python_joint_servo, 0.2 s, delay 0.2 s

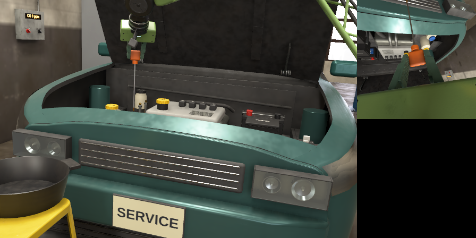R joints 0 34 76 -41 52 75, 1022 -129 1110, 36 -52 -78, 82 57 0, 34. Torso joints 492. Base. Camera 422 911 1193, 36 -90 -24, -92 -39 6
arm.servo_j([0.006, 0.600, 1.328, -0.708, 0.913, 1.314])
arm.gripper.move(0.034)
torso.move(0.492)
base.move(0.000, 0.000, 0.000)

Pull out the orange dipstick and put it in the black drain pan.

arm.servo_j([0.006, 0.599, 1.329, -0.706, 0.911, 1.312])
arm.gripper.move(0.025)
base.move(0.001, 0.001, 0.013)
